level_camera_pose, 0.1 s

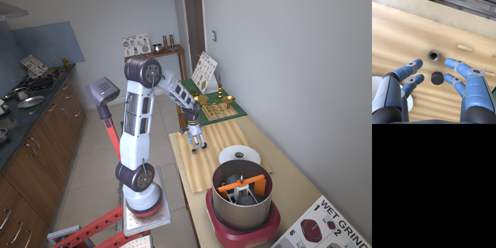R -37 794 947, 1 100 0, -48 0 88, 43, tips 18 -30 146, 18 30 146, -18 30 146, -18 -30 146. Base. Camera 870, -7 56 82, 99 12 0
R491699487501600500452500588043t500500500i500500500m500500500r500500500 B500500500

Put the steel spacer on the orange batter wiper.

hold
